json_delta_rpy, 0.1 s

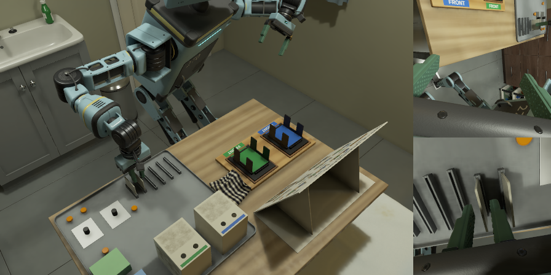R 276 -615 64, 0 0 -100, -24 -97 0, 22. L 410 100 265, 0 -74 -68, -51 -58 63, 110. Base. Camera 971 -1123 1029, -43 57 -69, 82 57 -4

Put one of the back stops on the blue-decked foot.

{"right": {"position": {"x": -0.1, "y": 0.1, "z": -4.4}}}
